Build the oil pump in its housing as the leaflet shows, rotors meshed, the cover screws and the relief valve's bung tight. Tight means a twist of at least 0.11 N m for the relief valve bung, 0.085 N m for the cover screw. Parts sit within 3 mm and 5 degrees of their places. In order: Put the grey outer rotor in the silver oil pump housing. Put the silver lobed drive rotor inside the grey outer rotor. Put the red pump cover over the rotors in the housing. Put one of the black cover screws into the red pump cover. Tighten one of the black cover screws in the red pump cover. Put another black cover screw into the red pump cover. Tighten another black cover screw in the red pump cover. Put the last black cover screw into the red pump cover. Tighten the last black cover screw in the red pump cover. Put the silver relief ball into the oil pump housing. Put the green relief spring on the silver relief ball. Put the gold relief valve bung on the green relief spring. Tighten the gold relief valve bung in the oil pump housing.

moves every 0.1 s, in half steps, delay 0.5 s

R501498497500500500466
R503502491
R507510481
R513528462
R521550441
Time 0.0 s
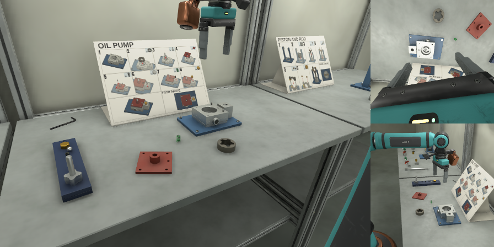C526 R525527425500600500433500426110

R528572424
R531590414
R532602416
R529610421
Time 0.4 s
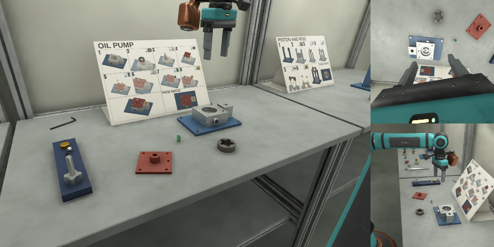C526 R526529423500600500433500426076

R526616431
R523622440
R519622454
R513618469
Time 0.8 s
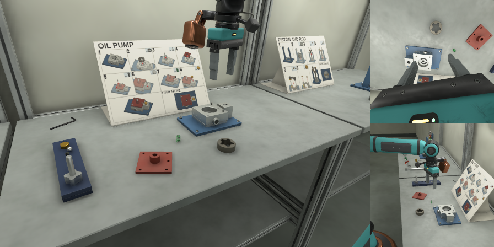C526 R531544410500600500433500426076

R508596480
R505570490
R503538495
hold
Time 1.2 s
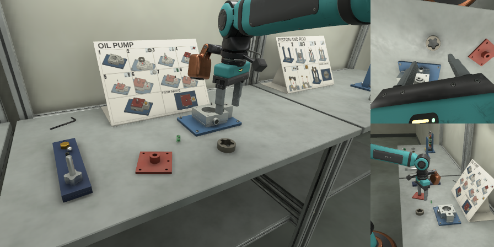C526 R535565399500600500433500426076

hold
R501498497
hold
hold
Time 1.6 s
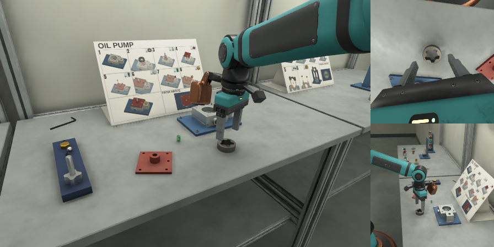C526 R536579396500600500433500426076

hold
hold
R501496497
hold
hold
R501498497
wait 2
R501508497
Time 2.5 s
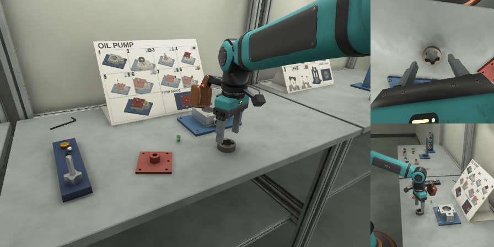C526 R536580396500600500433500426076

R501518497
R501528497
R500530500
R500524500
R500518500
hold
R501504497
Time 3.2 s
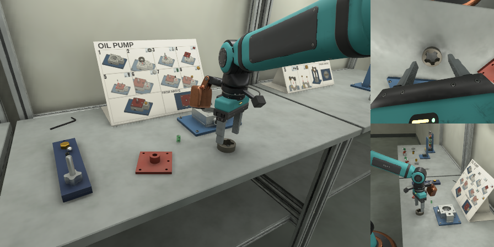C526 R536582396500600500433500426076

hold
R501498497502500499460
R501498497502500499460
R501498497500500500460
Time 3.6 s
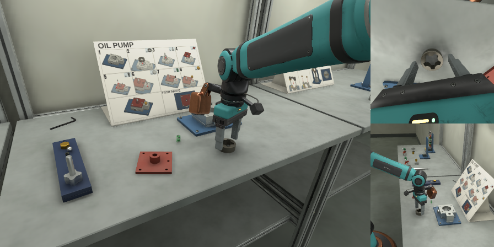C526 R536586396500600500433500426076

R501498497500500500490
R500498500500500500490
R500498500500500500490
hold
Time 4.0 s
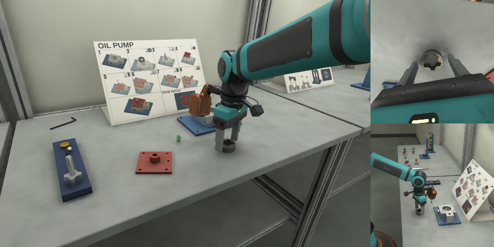C526 R536587396500600500433500426059

hold
R501498497
hold
hold
hold
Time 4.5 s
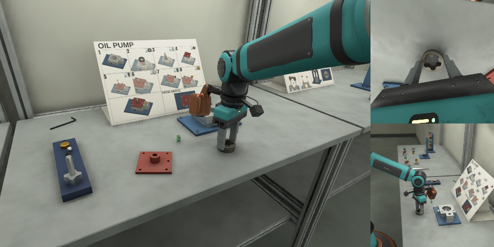C526 R536587396500600500433500426055

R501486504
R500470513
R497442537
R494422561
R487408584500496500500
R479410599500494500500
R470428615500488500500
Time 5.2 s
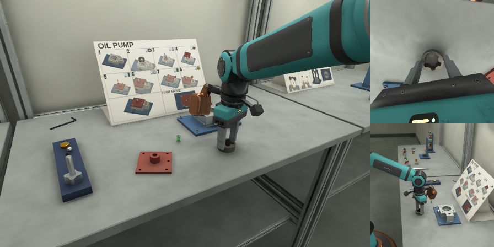C526 R536585397500600500433500426055

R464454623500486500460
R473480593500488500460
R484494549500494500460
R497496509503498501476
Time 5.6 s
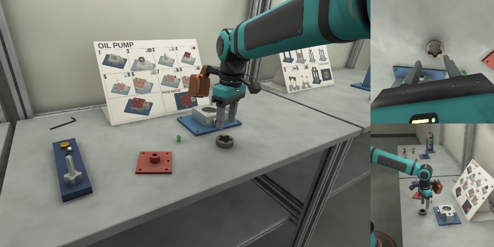C526 R534571410500600500434500425045

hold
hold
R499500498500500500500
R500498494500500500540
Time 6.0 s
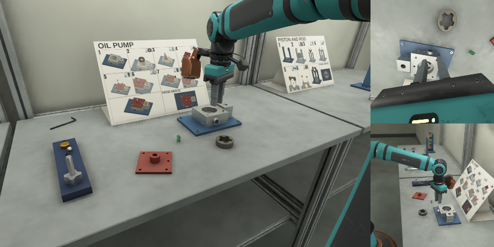C526 R530565427500600499439500420002

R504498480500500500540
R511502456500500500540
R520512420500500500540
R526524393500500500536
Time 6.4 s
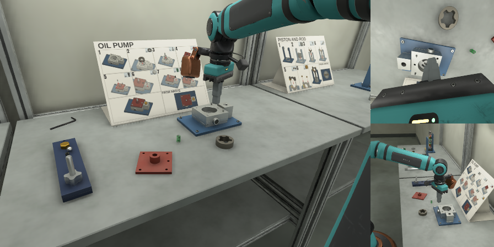C526 R530565427500600500440500420000

R528548384
R525564395
R517566429
R509552463
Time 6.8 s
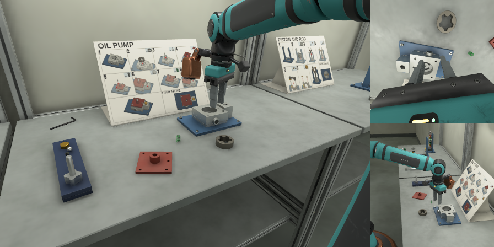C526 R531566421500600500440500420059

R503530489
hold
hold
R501498497
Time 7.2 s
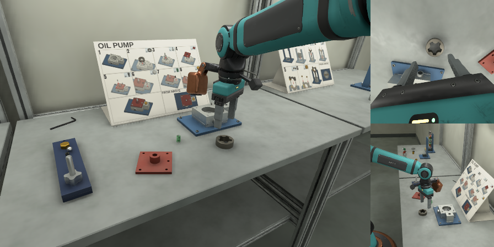C526 R535576403500600500440500420076

hold
R501500497
R501510497
R501520497
